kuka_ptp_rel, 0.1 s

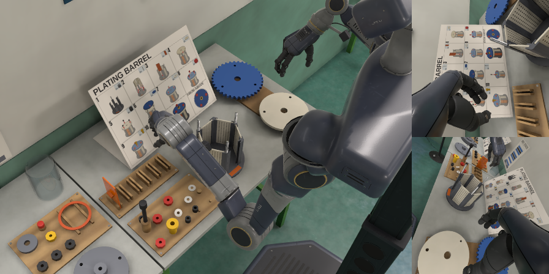R joints 90 44 -72 111 80 -95 -49, 363 -278 235, 0 0 -100, 47 88 0, 84, tips 15 -3 124, 24 96 125, 6 96 125, -10 40 66, -21 39 60. L joints 33 22 -34 99 32 -76 -65, 537 183 186, 40 22 -89, -46 89 1, 20, tips 15 -30 125, 24 -64 125, 6 -64 125, -10 -41 66, -21 -39 60. Torso joints 719. Base. Camera -102 819 1331, 37 -50 -78, -79 -61 2

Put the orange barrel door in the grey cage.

R: GRIP(83.7)
L: PTP_REL {A1 2.22, A2 2.45, A3 1.22, A4 -4.39, A5 5.33, A6 -1.87, A7 -7.65}
L: GRIP(19.8)
